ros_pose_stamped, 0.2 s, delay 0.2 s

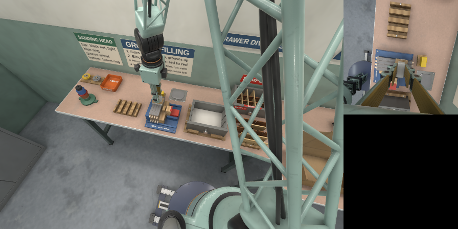R 520 423 134, 0 0 -100, 100 0 0, 24. Camera 46 226 760, 51 12 -85, 23 -97 0
pose: {position: {x: 0.5197, y: 0.4232, z: 0.1338}, orientation: {x: 0.708, y: 0.706, z: -0.001, w: 0.002}}
gripper: {position: 0.0245}

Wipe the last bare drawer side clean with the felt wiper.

pose: {position: {x: 0.5365, y: 0.4221, z: 0.1285}, orientation: {x: 0.708, y: 0.706, z: -0.007, w: -0.004}}
gripper: {position: 0.0115}
